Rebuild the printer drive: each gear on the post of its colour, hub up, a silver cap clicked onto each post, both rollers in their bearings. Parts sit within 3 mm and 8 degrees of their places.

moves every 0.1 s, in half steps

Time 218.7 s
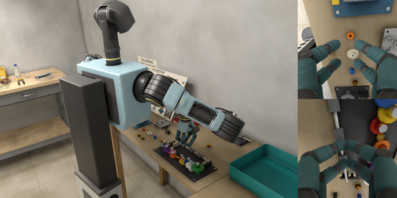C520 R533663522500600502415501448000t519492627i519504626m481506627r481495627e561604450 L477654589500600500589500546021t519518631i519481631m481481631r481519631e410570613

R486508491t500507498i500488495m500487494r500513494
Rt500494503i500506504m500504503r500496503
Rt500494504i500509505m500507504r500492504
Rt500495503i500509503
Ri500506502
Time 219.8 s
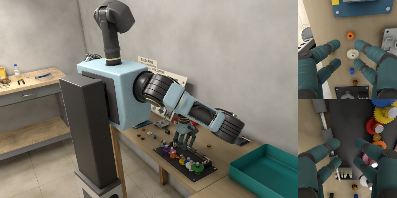C520 R532664522498600502416500446024t519479631i519520631m481520631r481480631e561604449 L477654589500600500589500546021t519518631i519481631m481481631r481519631e410570613

R533494525512478509500
R533496525512478509500
R527498520509482506500
R515500511
R506500505
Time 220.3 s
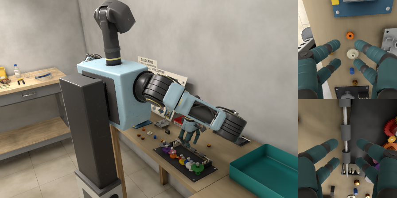C520 R538663526493599508424500435028t519478631i519522631m481522631r481478631e562602448 L477654589500600500589500546021t519518631i519481631m481481631r481519631e410570613

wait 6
R498500497
hold
hold
R499500498
hold
hold
R499510498
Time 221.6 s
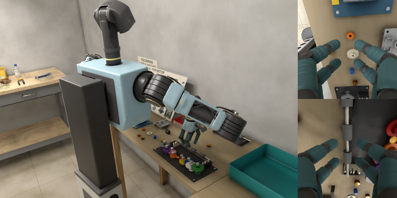C520 R538663527493599508424500435028t519478631i519522631m481522631r481478631e562602448 L477654589500600500589500546021t519518631i519481631m481481631r481519631e410570613

R497522500
R496530501
R497532502
R498528501
R498522501
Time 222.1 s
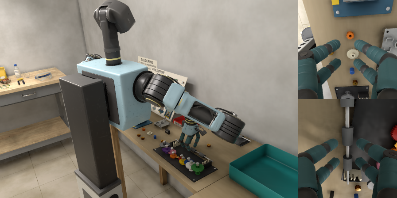C520 R538668527493599508424500435028t519478631i519522631m481522631r481478631e561604449 L477654589500600500589500546021t519518631i519481631m481481631r481519631e410570613

R497514500
hold
hold
Rt500506500i500495500m500494500r500505500
hold
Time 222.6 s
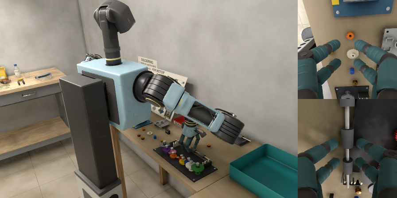C520 R537671527493599508424500435026t519479631i519521631m481521631r481479631e560605449 L477654589500600500589500546021t519518631i519481631m481481631r481519631e410570613

Rt500506500i500495500r500505500
Rt500505500i500495500m500495500r500505500
Rt500503499i500496499m500495499r500505499
Rt500511495i500484493m500483493r500516493
Rt500517492i500474487m500473486r500525487
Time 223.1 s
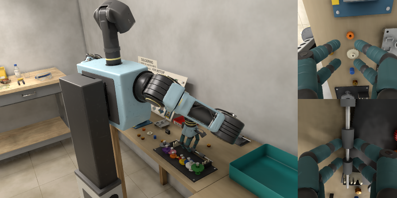C520 R537671527493599508424500434015t519485631i519516631m481516632r481485631e560605449 L477654589500600500589500546021t519518631i519481631m481481631r481519631e410570613

Rt500516492
Rt500515493m500475487r500523489
Rr500523488
Rt500516493i500474487m500474486r500524488
Ri500474486r500524487
hold
R499490498
R499476498
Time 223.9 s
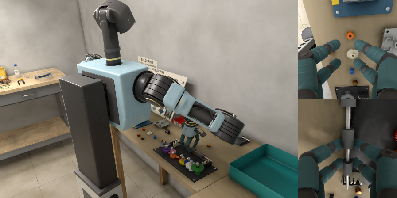C520 R537671527493599508424500435011t519487630i519515630m481514631r481486630e560605449 L477654589500600500589500546021t519518631i519481631m481481631r481519631e410570613

R496464495
R491458492499504498500
R480462483492510496500
R469474471486520491500
R465490466483522487500
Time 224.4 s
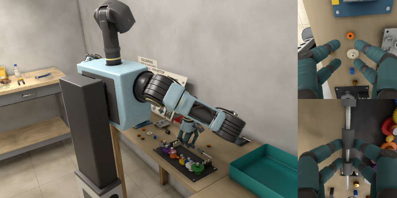C520 R535664525495600505421500438011t519487630i519515630m481514631r481486630e561604449 L477654589500600500589500546021t519518631i519481631m481481631r481519631e410570613

R469506471486520488500
R480510480490512493500
R489510488
hold
hold
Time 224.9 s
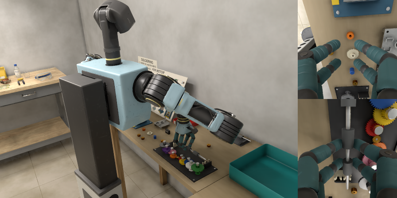C520 R531665521501600499416500446011t519487630i519515630m481514631r481486630e560606451 L477654589500600500589500546021t519518631i519481631m481481631r481519631e410570613

hold
hold
R499506498500502500500
R500516497
R499522496
R500524497
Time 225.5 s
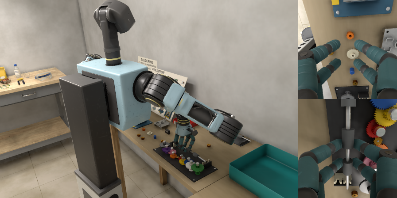C520 R531668521501600499416500446011t519487630i519515630m481514631r481486630e559606451 L477654589500600500589500546021t519518631i519481631m481481631r481519631e410570613

R498522497
R499520498
hold
R499506498
R499502498503500500500m500473485r500524488
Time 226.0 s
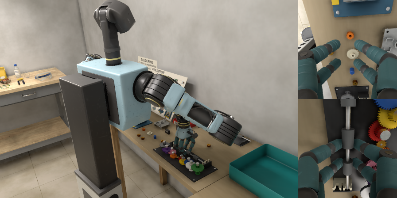C520 R531671521501600499416500446011t519487630i519515630m481514631r481486630e559607451 L477654589500600500589500546021t519518631i519481631m481481631r481519631e410570613

hold
hold
hold
Rt500508497i500486494m500486494r500513495
Rt499500500i500501500m500501500r500501500
Rt500498500i500502500m500502500r500498500
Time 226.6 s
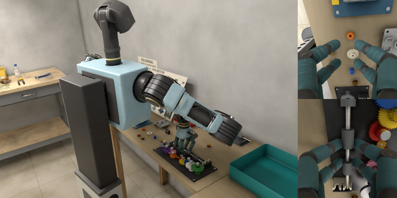C520 R531671521500600499416500446012t519487630i519515630m481514631r481486630e559607450 L477654589500600500589500546021t519518631i519481631m481481631r481519631e410570613

Rt500497500i500503500m500502500r500497500
Ri500501500
Rt500499500
R499490498i500499500
R499476498t500499500i500501500m500502500
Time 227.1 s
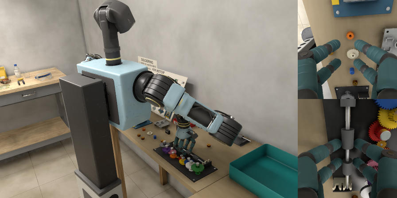C520 R531671521500600500416500446018t519484630i519518631m481517631r481483630e559607450 L477654589500600500589500546021t519518631i519481631m481481631r481519631e410570613

R502458499t500495500i500504500m500505500r500496500
R503442500
R522446513500500497500r500496500
R555462534502500493500
R582482551504500492500t500499500
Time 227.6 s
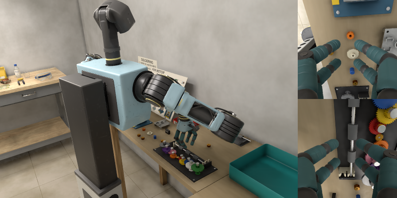C520 R535662523502600500416501446026t519479630i519521631m481521631r481479631e561604452 L477654589500600500589500546021t519518631i519481631m481481631r481519631e410570613

R602494564506500491500
R609498567507500490500
R610498568507500490500
R610498568509500488500
R610500568509502488500
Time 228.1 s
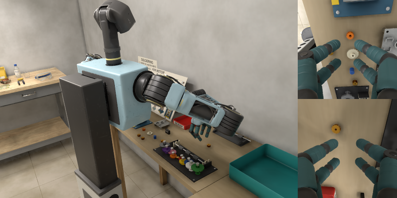C520 R556661537508600504416508447027t519478630i519522631m481522631r481478631e563602459 L477654589500600500589500546021t519518631i519481631m481481631r481519631e410570613

R613500569509502488500
R613498569509500488500
R611498567508500487500
R610500568509500486500
R609500567509500486500
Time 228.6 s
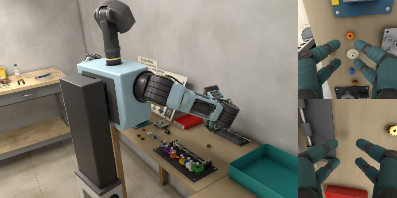C520 R580661552515599509416517448027t519478630i519522631m481522631r481478631e563600471 L477654589500600500589500546021t519518631i519481631m481481631r481519631e410570613

R603500563509500488500
R585506552507500490500
R560518535
R534522520
R515518507
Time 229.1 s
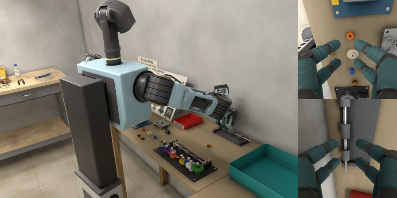C520 R596663562520597512417523449027t519478630i519522631m481522631r481478631e560597484 L477654589500600500589500546021t519518631i519481631m481481631r481519631e410570613

hold
hold
hold
hold
R500510497
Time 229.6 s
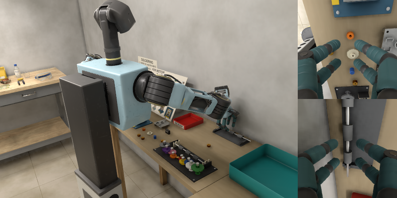C520 R597665563521597513418524449027t519478630i519522631m481522631r481478631e559597484 L477654589500600500589500546021t519518631i519481631m481481631r481519631e410570613

R502520499
R503528500
R504530502
R504528502
R504522502
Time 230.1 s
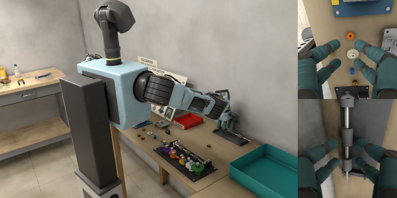C520 R598670563520597513418524449027t519478630i519522631m481522631r481478631e557599487 L477654589500600500589500546021t519518631i519481631m481481631r481519631e410570613

R503514500
hold
Rt500500501
Rt500504501i500496501m500496501r500504501
Rt500509501
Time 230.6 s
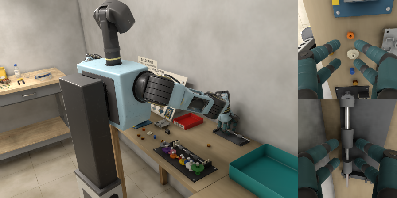C520 R598672563520597513418524449024t519480631i519520631m481520631r481480631e556599489 L477654589500600500589500546021t519518631i519481631m481481631r481519631e410570613

Rt500505500m500496500r500504500
Rt500505500i500495500m500495500r500505500
Rt500502499i500499499m500498499r500502499
Rt500508497i500490496m500490496r500510496
Rt500515493i500480491m500480491r500521491
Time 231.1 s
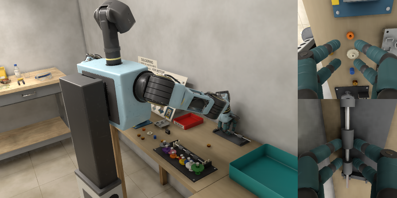C520 R598672563521597513418524449014t519486631i519515630m481515630r481485630e556599489 L477654589500600500589500546021t519518631i519481631m481481631r481519631e410570613

R498498497t500520490i500472485m500472485r500528485
Rt500520490i500472484m500472484
Ri500472485
Rm500472485
Rr500527485
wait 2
R498482497
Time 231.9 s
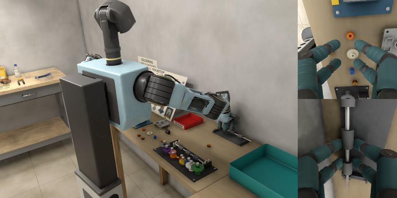C520 R598672564521597513418524449011t519487630i519514630m481514630r481486630e556599488 L477654589500600500589500546021t519518631i519481631m481481631r481519631e410570613

R496468495
R488454491498502504500
R477452482494502509500
R451464467488500521500
R427480452483500530500
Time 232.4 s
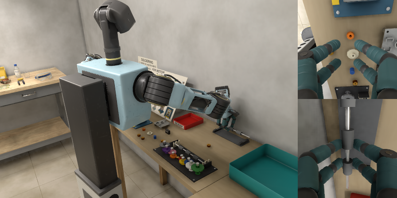C520 R595665561516598510416519449011t519487630i519514630m481514630r481486630e559597485 L477654589500600500589500546021t519518631i519481631m481481631r481519631e410570613

R412492441477500539500
R404496437474500542500
R403496435475500543500
R401498436475500543500
R400498435473500545500
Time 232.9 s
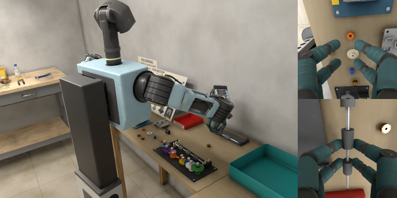C520 R575664549489599494415488448011t519487630i519514630m481514630r481486630e560599479 L477654589500600500589500546021t519518631i519481631m481481631r481519631e410570613

R400498435473500545500
R400498435473500545500
R403498435473500545500
R401500436474500546500
R401500436476500545500e495516484
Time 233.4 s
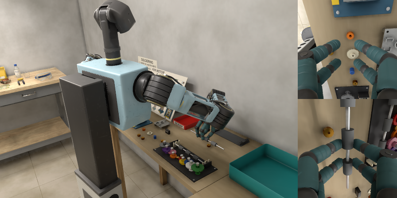C520 R555663536460589477424454454011t519487630i519514630m481514630r481486630e559604474 L477654589500600500589500546021t519518631i519481631m481481631r481519631e410570613

R404500437475500543500e499510481
R411500439477500539500e503504483
R430508452481500531500e498506491
R451514467487500522500
R473512483492500513500
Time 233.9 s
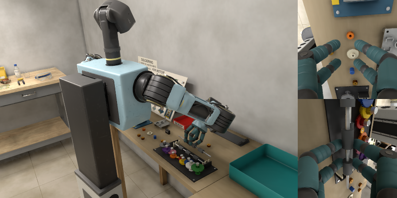C520 R538664525440572465439431462011t519487630i519514630m481514630r481486630e559606470 L477654589500600500589500546021t519518631i519481631m481481631r481519631e410570613

hold
R495502496
hold
hold
hold
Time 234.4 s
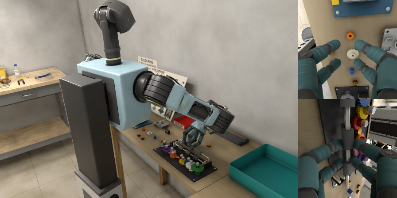C520 R536665524438570464441428463011t519487630i519514630m481514630r481486630e559606470 L477654589500600500589500546021t519518631i519481631m481481631r481519631e410570613

R500506497500498500500
R499514496
R499520496497498500500
R498522497499498498500
R499522498
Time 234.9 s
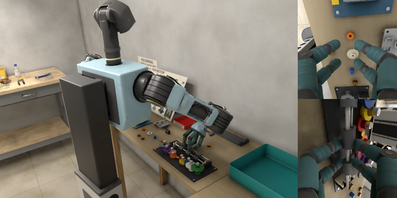C520 R536668524438569463441428463011t519487630i519514630m481514630r481486630e558607472 L477654589500600500589500546021t519518631i519481631m481481631r481519631e410570613

R499520498
hold
R499506498
hold
hold
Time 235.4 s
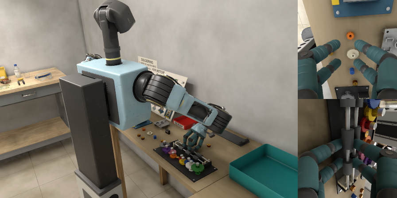C520 R536670524439570463441428463011t519487630i519514630m481514630r481486630e557608473 L477654589500600500589500546021t519518631i519481631m481481631r481519631e410570613

hold
hold
R499502498t500510496i500485494m500485494r500514494
R502502499t500501500i500501500m500501500r500501500
Rt500498500i500502500m500502500r500498500
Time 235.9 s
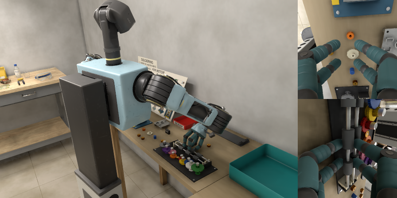C520 R537670524439570463441428463013t519487630i519516630m481515630r481486630e557608473 L477654589500600500589500546021t519518631i519481631m481481631r481519631e410570613

R502500499t500498500r500498500
R506494501
R512484506
R521472512t500486500i500512500m500512500r500487500
R527460510t500473501i500525501m500525501r500474501e514474512
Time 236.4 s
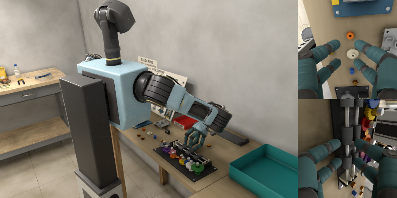C520 R539668525439570463441428463021t519482630i519519630m481518630r481482630e557607474 L477654589500600500589500546021t519518631i519481631m481481631r481519631e410570613

R529448486507496492500t500470501i500529501m500529501r500470501e531462478
R530442453514492485500e542456432
R534442418521488475500
R536446394526486471500
R541450383528484467500
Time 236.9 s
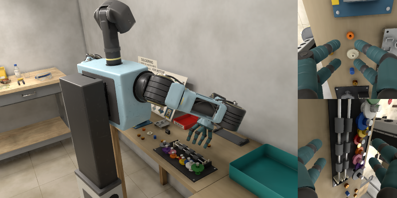C520 R546658516450580468435441452078t519452631i519547631m481547631r481453631e565598459 L477654589500600500589500546021t519518631i519481631m481481631r481519631e410571613

R543452379528484467500
R543452379527484465500m500501500
R543452379527484465500
R542452378528482464500
R541452380528482464500
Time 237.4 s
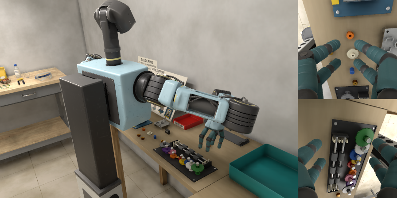C520 R557648489478596484430473433079t519452631i519547631m481547631r481453631e562582426 L477654589500600500589500546021t519518631i519481631m481481631r481519631e410571613

R540454382528482467500
R538456390526484468500
R530464409520488473500
R522474432515492479500
R513484461
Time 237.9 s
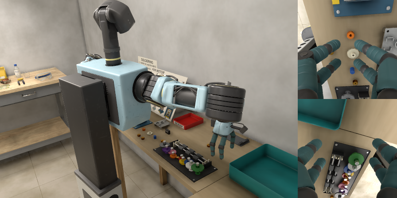C520 R564640470499600499434499425079t519452631i519547631m481548631r481452631e544560403 L477654589500600500589500546021t519518631i519481631m481481631r481519631e410571613

R509492481504498495500
R502496493
hold
hold
hold
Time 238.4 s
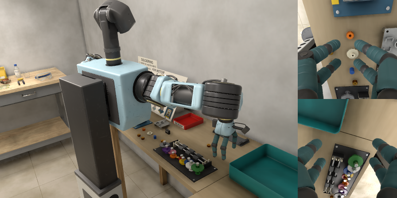C520 R565640469500600500435500424079t519452631i519547631m481548631r481452631e540557401 L477654589500600500589500546021t519518631i519481631m481481631r481519631e410571613

hold
hold
hold
hold
hold
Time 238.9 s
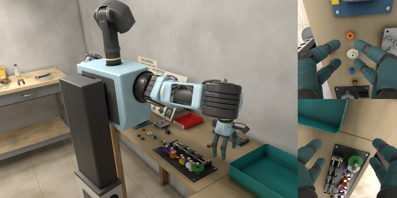C520 R565640469500600500435500424079t519452631i519547631m481548631r481452631e540557401 L477654589500600500589500546021t519518631i519481631m481481631r481519631e410571613

hold
hold
hold
hold
hold
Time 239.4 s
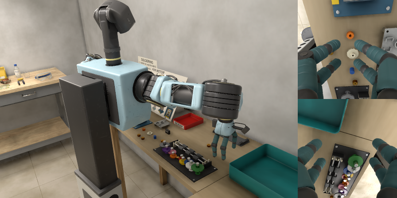C520 R565640469500600500435500424079t519452631i519547631m481548631r481452631e540557401 L477654589500600500589500546021t519518631i519481631m481481631r481519631e410571613

done
